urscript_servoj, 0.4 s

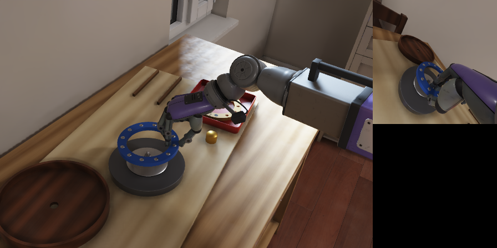R joints 26 86 97 34 -53 -52, 700 -204 876, 14 2 -99, 96 24 14, 15, tips 15 32 121, 23 62 123, 7 62 123, -8 28 65, -17 31 56. Torso joints 601. Base. Camera 572 487 1484, 12 -77 -62, -97 -23 10
servoj([0.4498, 1.4983, 0.097, 0.5910, -0.9258, -0.9145])
rq_move(215)
set_thumb([0.015, 0.032, 0.121])
set_index([0.023, 0.062, 0.123])
set_middle([0.007, 0.062, 0.123])
set_ring([-0.008, 0.028, 0.065])
set_little([-0.017, 0.031, 0.056])
set_torso([0.601])
set_base([0.000, 0.000, 0.0000])

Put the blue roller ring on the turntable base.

servoj([0.4497, 1.4969, 0.097, 0.6094, -0.9414, -0.9344])
rq_move(255)
set_thumb([0.016, 0.051, 0.114])
set_index([0.022, 0.052, 0.120])
set_middle([0.006, 0.050, 0.118])
set_ring([-0.008, 0.029, 0.063])
set_little([-0.017, 0.031, 0.057])
set_base([0.000, 0.000, 0.0001])
